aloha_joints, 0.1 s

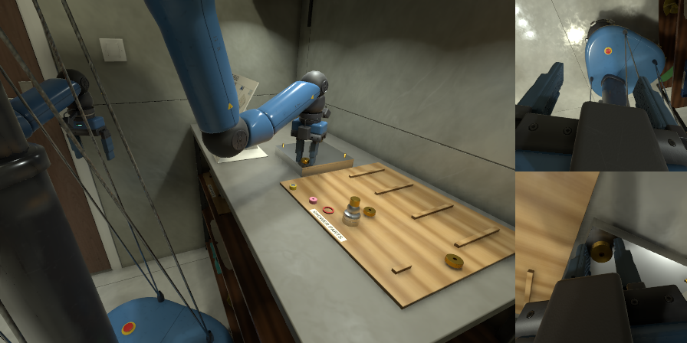R joints 26 9 101 0 -109 168, 443 -394 52, 0 0 -100, 24 97 0, 34. L joints 15 -30 135 0 -105 -1, 243 260 46, 0 0 -100, 25 -97 0, 94. Torso joints 743. Base. Camera -293 -485 377, 84 29 -46, 33 -94 1
[0.265, -0.518, 2.349, -0.002, -1.833, -0.016, 1.00, 0.456, 0.154, 1.757, -0.001, -1.908, 2.928, 0.36, 0.743, 0.000, 0.000, 0.000]

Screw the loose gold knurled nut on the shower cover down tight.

[0.266, -0.519, 2.349, -0.002, -1.833, -0.017, 1.00, 0.455, 0.150, 1.758, -0.001, -1.905, 2.719, 0.43, 0.743, 0.000, 0.000, 0.000]
